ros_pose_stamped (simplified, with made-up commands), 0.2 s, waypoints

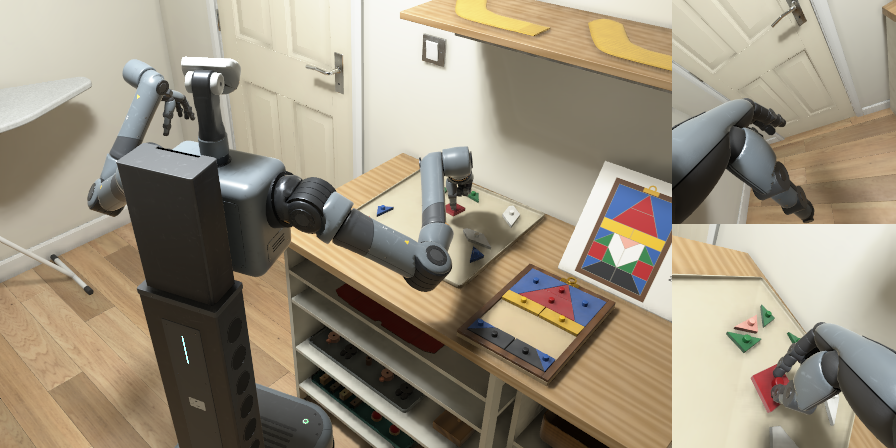R 569 -420 76, 0 -1 -100, 100 9 0, 1, tips 16 33 123, 24 57 125, 6 44 70, -13 40 63. L 451 426 228, 0 0 -100, -100 0 0, 96, tips 17 13 122, 29 -106 123, 6 -107 125, -18 -107 121. Base. Camera -999 -796 1105, 74 36 -57, 42 -91 -3
right_pose: {position: {x: 0.5691, y: -0.4196, z: 0.0758}, orientation: {x: 0.676, y: 0.737, z: -0.002, w: 0.003}}
right_gripper: {position: 0.0011}
right_thumb: {thumb_x: 0.0161, thumb_y: 0.0328, thumb_z: 0.1232}
right_index: {index_x: 0.0244, index_y: 0.0572, index_z: 0.1255}
right_middle: {middle_x: 0.0056, middle_y: 0.0435, middle_z: 0.0699}
right_ring: {ring_x: -0.0132, ring_y: 0.0403, ring_z: 0.0629}
left_pose: {position: {x: 0.4509, y: 0.4263, z: 0.2278}, orientation: {x: 0.707, y: -0.707, z: 0.000, w: 0.000}}
left_gripper: {position: 0.0960}
left_thumb: {thumb_x: 0.0169, thumb_y: 0.0126, thumb_z: 0.1220}
left_index: {index_x: 0.0291, index_y: -0.1060, index_z: 0.1235}
left_middle: {middle_x: 0.0056, middle_y: -0.1069, middle_z: 0.1246}
left_ring: {ring_x: -0.0180, ring_y: -0.1070, ring_z: 0.1210}
base: {forward: 0.0000, left: 0.0000, turn_left: 0.000}

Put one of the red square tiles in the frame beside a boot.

right_pose: {position: {x: 0.5308, y: -0.4414, z: 0.0800}, orientation: {x: 0.670, y: 0.742, z: -0.002, w: -0.002}}
right_gripper: {position: 0.0000}
right_thumb: {thumb_x: 0.0170, thumb_y: 0.0369, thumb_z: 0.1221}
right_index: {index_x: 0.0239, index_y: 0.0531, index_z: 0.1236}
right_middle: {middle_x: 0.0056, middle_y: 0.0435, middle_z: 0.0705}
right_ring: {ring_x: -0.0132, ring_y: 0.0403, ring_z: 0.0628}
left_pose: {position: {x: 0.4506, y: 0.4261, z: 0.2280}, orientation: {x: 0.707, y: -0.707, z: 0.000, w: 0.000}}
base: {forward: 0.0000, left: -0.0001, turn_left: 0.000}
